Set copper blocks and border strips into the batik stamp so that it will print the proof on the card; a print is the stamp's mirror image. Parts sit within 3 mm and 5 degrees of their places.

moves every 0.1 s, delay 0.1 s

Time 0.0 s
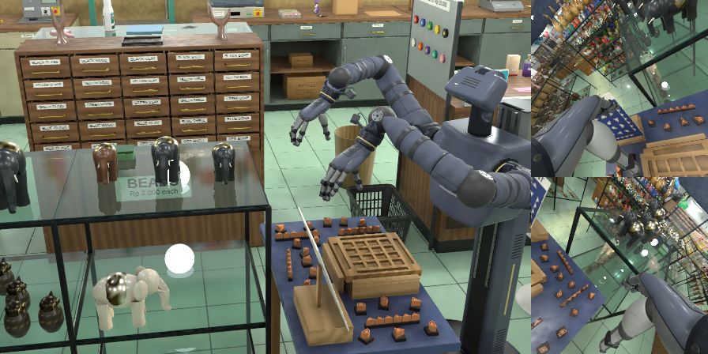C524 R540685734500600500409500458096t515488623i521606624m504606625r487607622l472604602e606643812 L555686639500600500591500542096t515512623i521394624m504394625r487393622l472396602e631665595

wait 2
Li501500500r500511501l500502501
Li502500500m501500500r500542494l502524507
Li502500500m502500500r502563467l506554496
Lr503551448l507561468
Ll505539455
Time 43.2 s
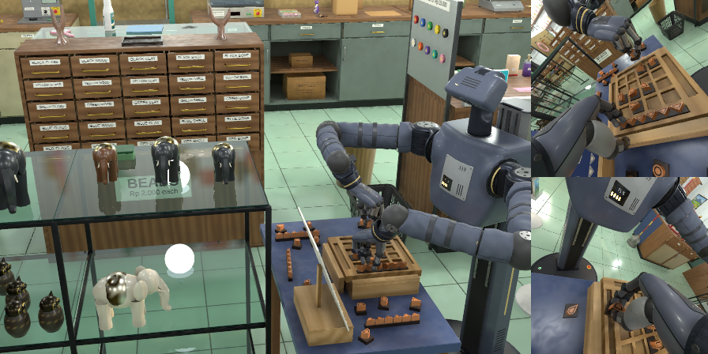C524 R585734682502600500596498472008t514535624i525557626m506559625r490542556l478542551e556692764 L576737626497600500544501410025t515473624i524433626m506433625r490460566l479461559e657696573

R515494476500482500500e497495458
R516493474500482500500e499494456
R517496473499482500500e502497455
R517505473499483500500e505501455
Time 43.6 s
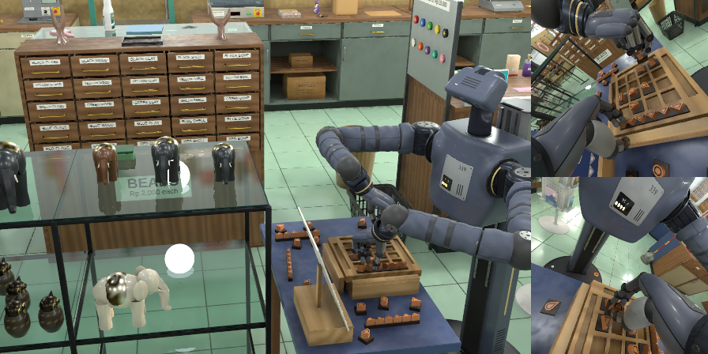C524 R592732671502600500600498499008t514535624i525557626m506559625r490542556l478542551e556691745 L576737626497600500544501410025t515473624i524433626m506433625r490460566l479461559e657696573

R516514476500485500500
R510517485500490500500
R503515494500494500500
R500510500t503512496i498492497r500501500
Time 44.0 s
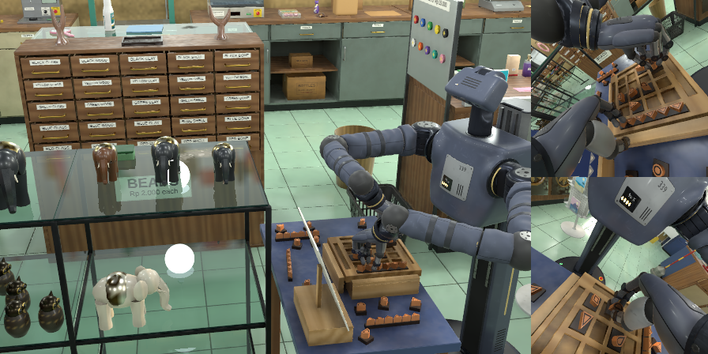C524 R597738664502600501599498515008t514535624i525557626m506559625r490542556l478542551e558694733 L576737626497600500544502410025t515473624i524433626m506433625r490460566l479461559e657696573

hold
hold
hold
R500499501501505500500
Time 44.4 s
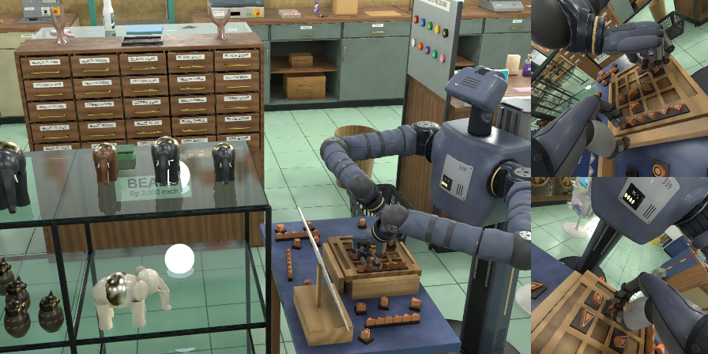C524 R597739664502600500599498516007t515535624i524557626m506559625r490543556l478542551e558694733 L576737626497600500544502410025t515473624i524433626m506433625r490460566l479461559e657696573

R500500501502509500500
R499502501501507500500
R500504500
R500505500
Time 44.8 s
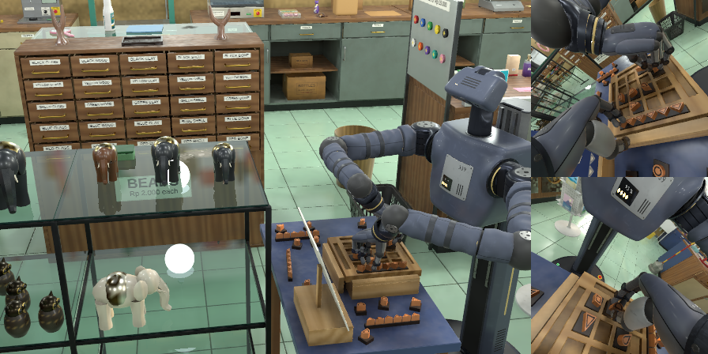C524 R596740664502600502600498507007t515535624i524557626m506559625r490543556l478542551e558695735 L576737626497600500544502410025t515473624i524433626m506433625r490460566l479461559e657696573

R500506500
R500506500
R500506500
hold
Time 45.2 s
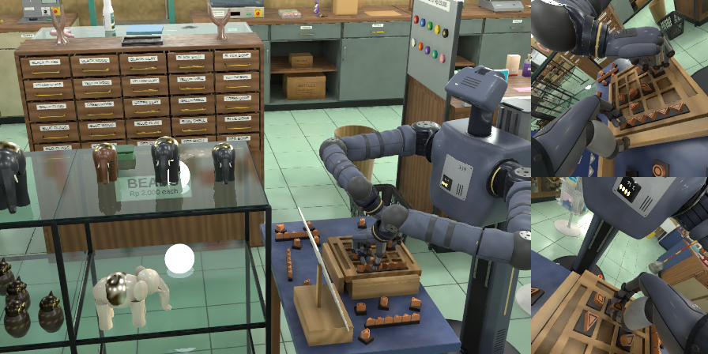C524 R596742665502600502600498507007t515535624i525557626m506559624r490543556l478542551e558696735 L576737626497600500544501410025t515473624i524433626m506433625r490460566l479461559e657696573

hold
hold
hold
R500499500t502509498i498493498m500497499
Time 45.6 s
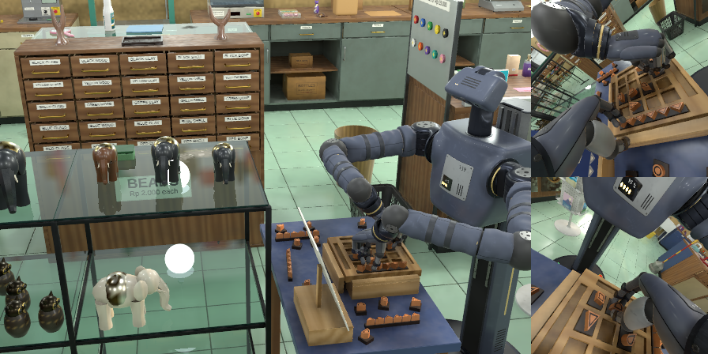C524 R596743664502600502600498507007t515535624i525557626m506559625r490543556l478542551e558697735 L576737626497600500544502410025t515473624i524433626m506433625r490460566l479461559e657696573

R501498500t501503499i499498499m500499499
Rt500499500i500501500m500501500
R500497500t500498500i500502500m500502500
R500490500500501500500t500497500i500503500m500503500
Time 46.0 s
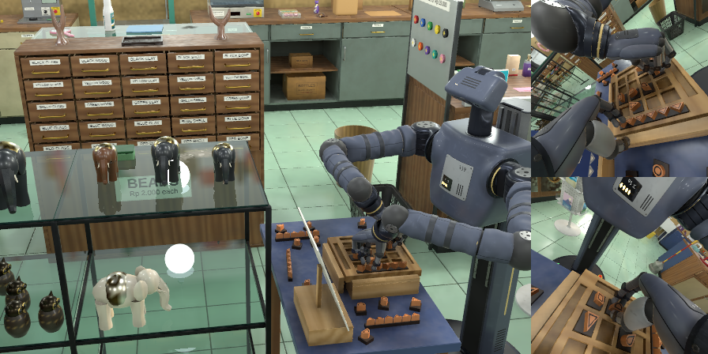C524 R597742664502600502600498507011t515533625i525559626m506560625r490543556l478542551e558696735 L576737626497600500544502410025t515473624i524433626m506433625r490460566l479461559e657696573

R497483502500502500500t500496500i500504500m500504500e499489503
R484483511500507500500t500496499i500507499m500505500r500498503l500498503e495488519
R470487520500513500500t500497500i500505500m500502501r500499503e494493534
R462495525500516500500m500501500r500498506l501498506e495500541
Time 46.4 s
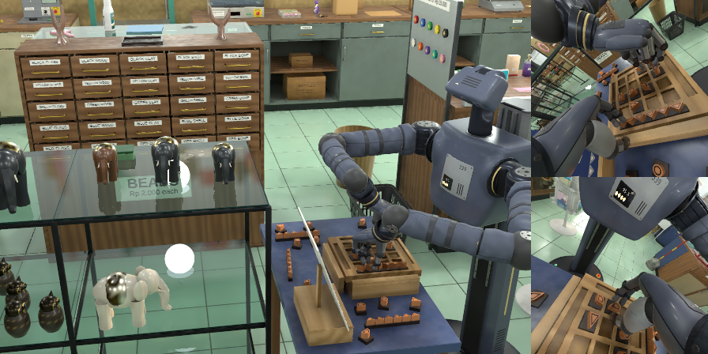C524 R590736669502600502600498496021t515529624i524565626m506565625r490542558l478540553e556693742 L576738626497600500544502410025t515473624i524433626m506433625r490460566l479461559e657696573

R461502525500517500500i499500500l501500504e497499542
R464508524500518500500l500500502e500503541
R466507522500519500500r500500502l500500502e502504539 L501499501
R467507521500519501500r500500502e503500534 L501500508500501500500
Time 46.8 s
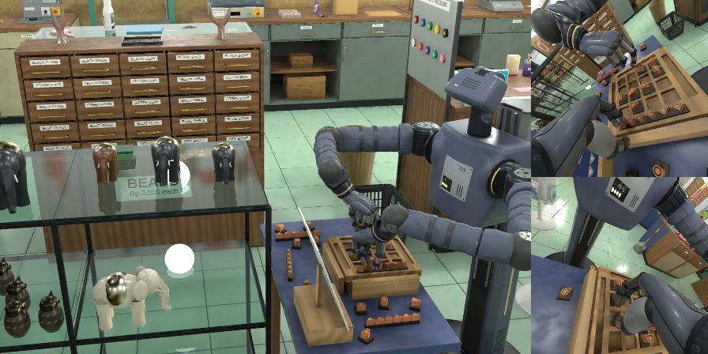C524 R574737679503600501595498469021t514528624i523565626m506565625r490541563l478540557e556693760 L576737626497600500544502410025t515473624i524433626m506433625r490460566l479461559e657695573

R468507521500519501500 L502502519500503500500
R469505520500519501500r500500502l500500501 L503499533500507500500
R470506519500519501500 L505498546500510500500
R471506519500518500500 L506499551500512499500
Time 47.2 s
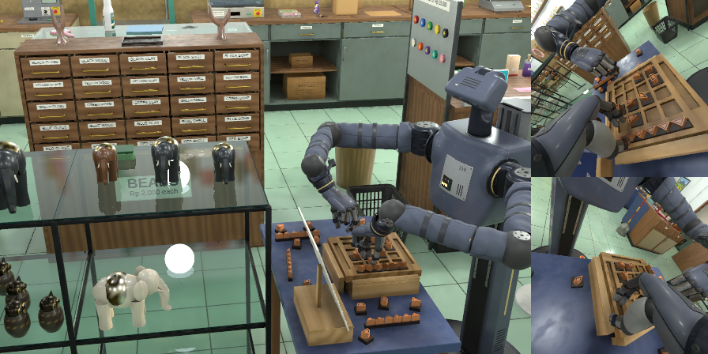C524 R560740688502600500583499444021t514528624i523565626m506565625r490541565l478540559e558694774 L577737640497600500535501406025t515473624i524433626m506433625r490460566l479461559e652696576

R470506519500519500500l501500501 L505500552500514499500e469498516
R470506519500519501500 L505500551500515500500
R471506520500519501500l501499501 L506500551500516500500
R470505520500519501500e508499520 L506500551500517499500
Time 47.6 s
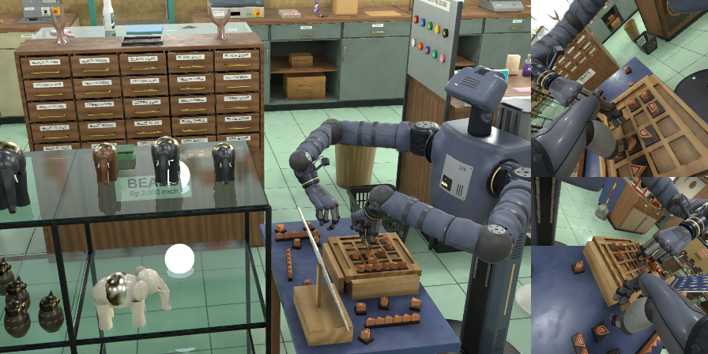C524 R548743696501600500563499423021t514528624i523565626m506565625r490541566l479539560e562695784 L580737662498600500513501401025t515473624i524433626m506433625r490460566l479461559e638696584

R469506520500519501500e507497517 L505500550500517499500
R468506520500518501500e508498517 L505500550500516500500
R467507521500518500500e507500514 L506500550500516500500
R465506522500519500500 L506503550500515500500
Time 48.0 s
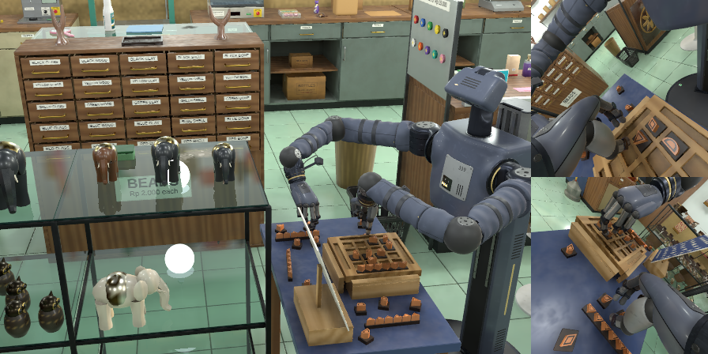C524 R533746705501600499539499408021t514528624i523565626m506565625r490541566l479539560e565695791 L582737684499600500488500401025t515473624i524433626m506433625r490460566l479461559e623696597

R463508524500518501500 L505510548500514500500
R462509525501517501500 L504524538500512500500e480512532
R464509523501515501500 L503535525500510500500e489517522
R474509516500510501500 L501531512501507500500e495516513
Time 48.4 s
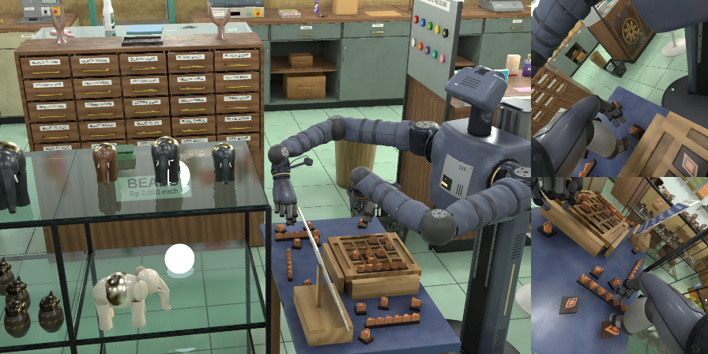C524 R517750716500600500514500401021t514528624i523565626m506565625r490541566l479539560e567696793 L584746701500600500470500405025t515473624i524433626m506433625r490460566l479461559e614701611

R485509509500505501500 L501521503
R494506503 L501510500500501500500
hold
R501500500500500500500 L500500500
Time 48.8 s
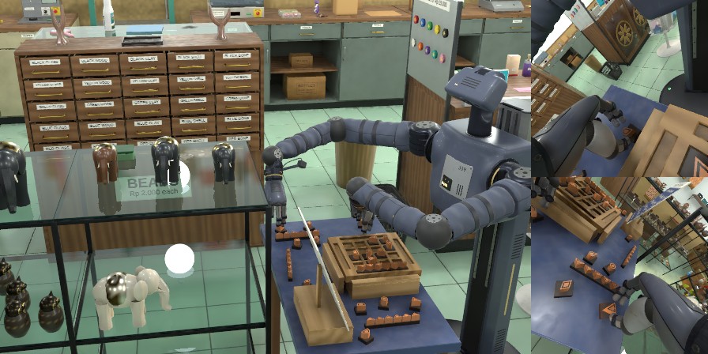C524 R513752718500600500510500400021t514528624i523565626m506565625r490541566l479539560e567697793 L584752702500600500467500406025t515473624i524433626m506433625r490460566l479461559e614704613

hold
hold
hold
L501508500t500495500i500506499m500504500
L501516500500499500500
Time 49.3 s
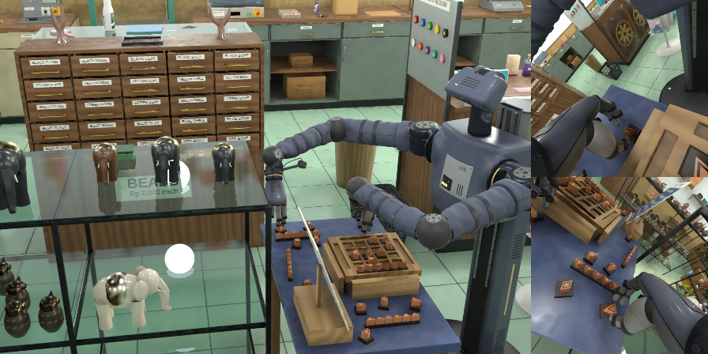C524 R513752718500600500510500400021t514528624i523565626m506565625r490541566l479539560e567697793 L584752702500600500467500406025t515473624i524433626m506433625r490460566l479461559e614705613

L501514499i500506500m500504500
L500507500t500496500i500504500m500504500
L500502500t500496500i500504500m500504500
Li500505500m500504500
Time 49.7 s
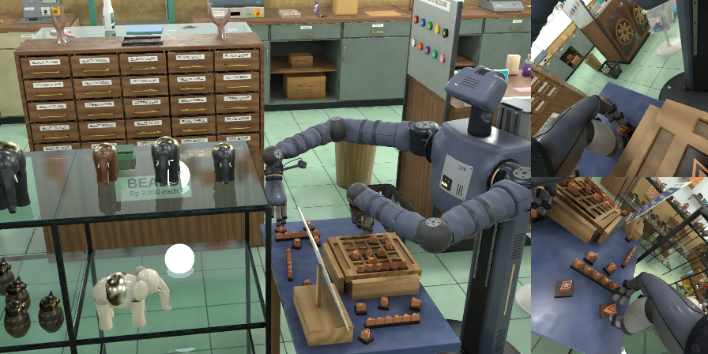C524 R513752718500600500510500400021t514528624i523565626m506565625r490541566l479539560e567697793 L584757702500600500468500405013t515467624i524440625m506439625r490460566l479461559e615707613

Lt500501500m500504500
Lt500498500i499500500m500501500
Lt501493498i499501499m500501499r500500499l500500499
L500498500t501487496i499503498m500502498r500500497l501500497
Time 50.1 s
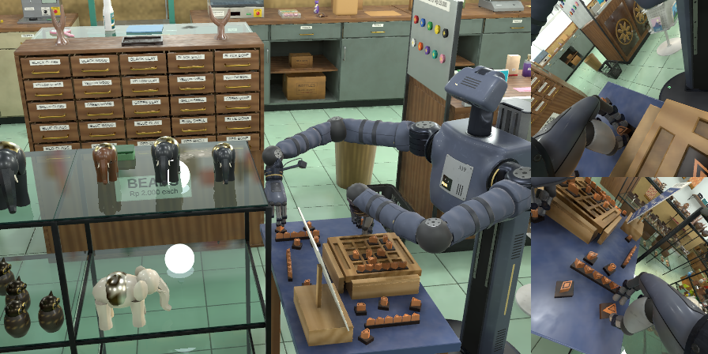C524 R513752718500600500510500400021t514528624i523565626m506565625r490541566l479539560e567697793 L584757702500600500468500405010t515467625i524442626m506441625r490460566l479461559e615707613

L500491500500499500500i499505498m500504498
L500483500500496500500i499506498m500505498r500500497
L500476498500490500500m500506498r500500497l501500498
L501472496500485500500l500500498
